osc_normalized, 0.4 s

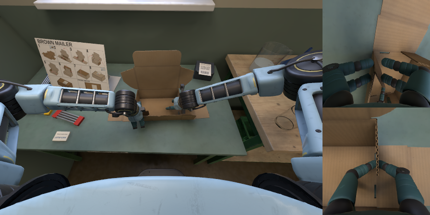R 496 -102 23, 48 3 -87, 4 -100 -1, 0, tips 19 -4 130, 19 8 130, -19 69 130, -19 -68 132. L 405 114 44, 26 -4 -97, 95 19 25, 13, tips 19 17 107, 19 -12 104, -19 -17 106, -19 17 107. Base. Head 0 57. Camera 120 1 579, 54 0 -84, 0 -100 0

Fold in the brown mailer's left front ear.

[0.000, 0.000, 0.000, 0.000, 0.000, 0.000, 1.00, 0.000, 0.000, 0.000, 0.000, 0.000, 0.000, 0.000, 0.000, 0.000, 0.000, 0.000, 0.000, -0.017, -0.058, -0.015, -0.001, 0.004, -0.072, 0.99, 0.000, -0.044, -0.001, 0.000, 0.034, 0.004, 0.000, 0.030, -0.005, 0.000, -0.029, -0.006, 0.000, 0.000, 0.000, 0.000, 0.000]
